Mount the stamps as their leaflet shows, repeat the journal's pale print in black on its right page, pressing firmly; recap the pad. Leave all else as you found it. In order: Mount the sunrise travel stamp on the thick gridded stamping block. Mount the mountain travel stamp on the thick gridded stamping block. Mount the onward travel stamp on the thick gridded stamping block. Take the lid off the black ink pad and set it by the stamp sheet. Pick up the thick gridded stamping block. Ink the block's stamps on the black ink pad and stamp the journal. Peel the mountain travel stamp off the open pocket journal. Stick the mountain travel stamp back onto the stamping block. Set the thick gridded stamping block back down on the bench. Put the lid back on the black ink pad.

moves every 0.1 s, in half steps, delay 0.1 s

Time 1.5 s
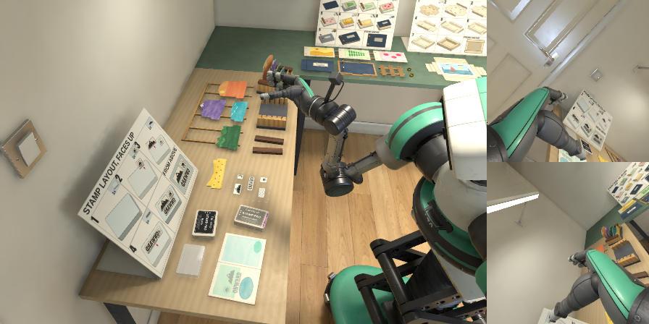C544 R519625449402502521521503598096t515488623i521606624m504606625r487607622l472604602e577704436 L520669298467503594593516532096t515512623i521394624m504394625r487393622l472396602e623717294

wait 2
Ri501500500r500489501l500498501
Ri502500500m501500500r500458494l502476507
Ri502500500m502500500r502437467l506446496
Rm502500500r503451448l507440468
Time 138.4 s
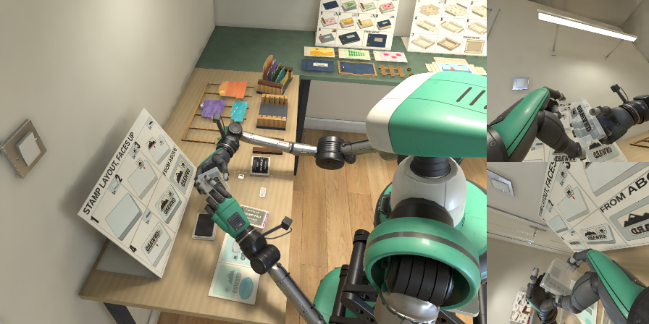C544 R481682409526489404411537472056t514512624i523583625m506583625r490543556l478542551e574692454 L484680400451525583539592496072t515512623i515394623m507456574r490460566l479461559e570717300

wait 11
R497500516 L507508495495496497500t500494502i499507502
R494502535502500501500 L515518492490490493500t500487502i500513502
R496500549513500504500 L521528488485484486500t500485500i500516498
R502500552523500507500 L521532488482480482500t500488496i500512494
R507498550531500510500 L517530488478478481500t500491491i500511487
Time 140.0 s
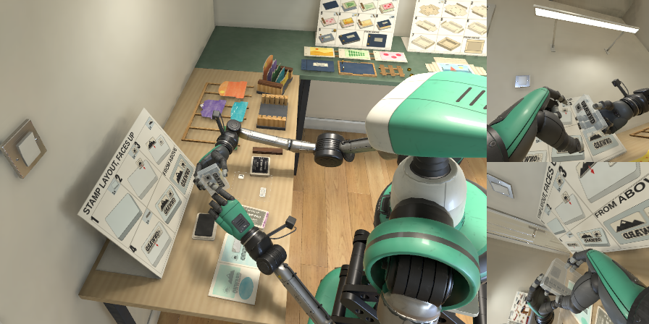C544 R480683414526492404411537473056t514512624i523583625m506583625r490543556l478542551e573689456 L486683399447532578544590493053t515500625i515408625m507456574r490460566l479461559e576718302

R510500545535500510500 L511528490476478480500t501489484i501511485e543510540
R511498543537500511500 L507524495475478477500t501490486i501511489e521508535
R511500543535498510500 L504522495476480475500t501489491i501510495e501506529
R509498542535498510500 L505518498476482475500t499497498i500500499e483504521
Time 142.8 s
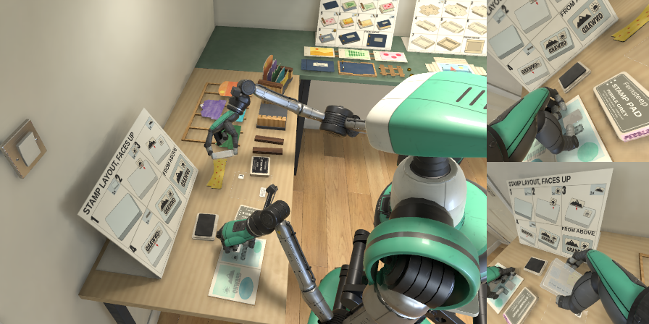C544 R486687446519572434403524499056t514512624i524582625m506583625r490543556l478542551e580676476 L496719383500600500598500481018t517476606i517430607m506457574r490460566l478461559e559718319

L500516500
L500508500i500500501
hold
hold
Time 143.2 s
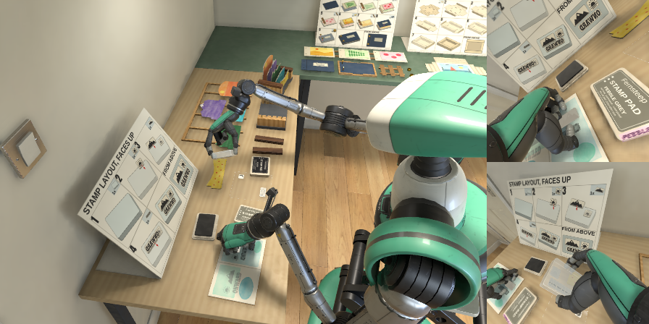C544 R486687446519572434403524499056t514512624i524582625m506583625r490543556l478542551e580676476 L496722383500600500598500480018t517476606i517430607m506457574r490460566l478461559e561719318

L500506500t501498500i500502501
L500504500t501495500i500504501
hold
L503504499i500504501
Li500504501
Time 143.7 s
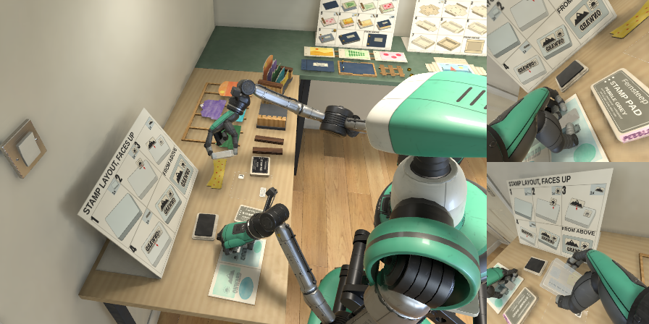C544 R486687446519572434403524499056t514512624i524582625m506583625r490543556l478542551e580676476 L496722383500600500598500480013t517473606i517433607m506457574r490460566l478461559e561719318

Lt500498501i500504501
Lt500498501i500504501
Lt500497500i500504501
L503504499t500500499i500501499
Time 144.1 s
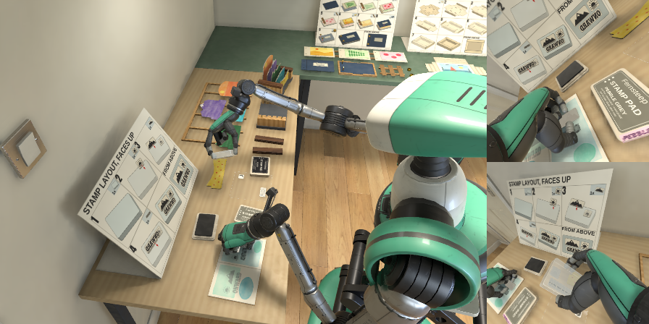C544 R486687446519572434403524499056t514512624i524582625m506583625r490543556l478542551e580676476 L496722383500600501598500480009t518471607i518437608m506457574r490460566l478461559e561719318

L503498499t500497498i501504498m500500498r500500498l501500498
L503492499m500500497r500500497
L500482500t501495498i501505498m500500497r500500497l501500497
L500478500t501495498i501506498m500500497r500500497
L500476500t500494498i501507498m500500497r500500497l501500498
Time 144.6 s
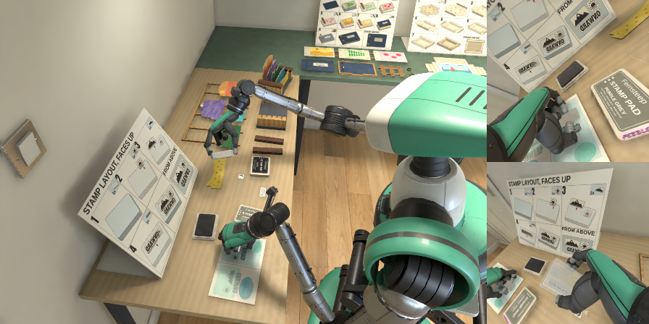C544 R486687446519572434403524499056t514512624i524582625m506583625r490543556l478542551e580676476 L496720383500600500598500480009t518470606i518436607m506457571r490460563l479461557e560718319

L503476499m500500497r500500497l501499498
L500482500
Li501507497m500500497r500500497l500500498
hold
